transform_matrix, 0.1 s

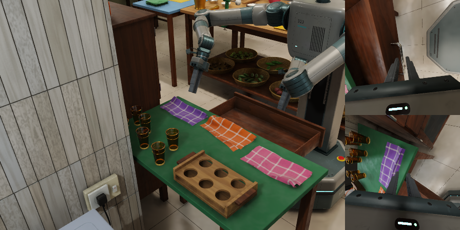R 615 -348 810, 55 15 -82, -79 -21 -57, 26. L 303 -14 682, 45 -1 -89, -89 -1 -45, 24. Base. Camera 1695 837 1648, -53 -67 -52, -76 65 -7
right matrix: 0.255 -0.793 0.553 0.615 -0.967 -0.207 0.149 -0.348 -0.003 -0.573 -0.820 0.810; gripper: 0.026
left matrix: 0.008 -0.891 0.455 0.303 -1.000 -0.015 -0.012 -0.014 0.018 -0.455 -0.890 0.682; gripper: 0.024
base: 0.000 0.000 0.000

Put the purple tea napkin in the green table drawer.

right matrix: 0.255 -0.793 0.553 0.615 -0.967 -0.207 0.148 -0.347 -0.003 -0.572 -0.820 0.810
left matrix: 0.008 -0.891 0.455 0.301 -1.000 -0.015 -0.010 -0.014 0.016 -0.454 -0.891 0.685
